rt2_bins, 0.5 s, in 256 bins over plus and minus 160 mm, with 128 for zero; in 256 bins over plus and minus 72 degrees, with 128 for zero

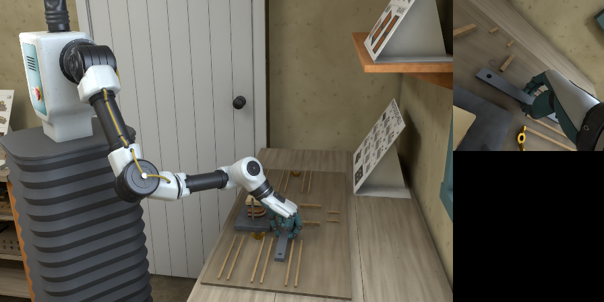R 397 -510 825, 0 0 -100, 64 -77 0, 21, tips 15 29 124, 23 64 125, 7 65 125, -10 41 58, -22 41 53. Base. Camera -416 -1361 1486, 55 77 -32, 80 -60 -4

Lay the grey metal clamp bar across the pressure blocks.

0 130 132 166 128 128 128 240 128 128 128 128 128 128 128 128 128 128 129 127 128 129 126 128 128 128
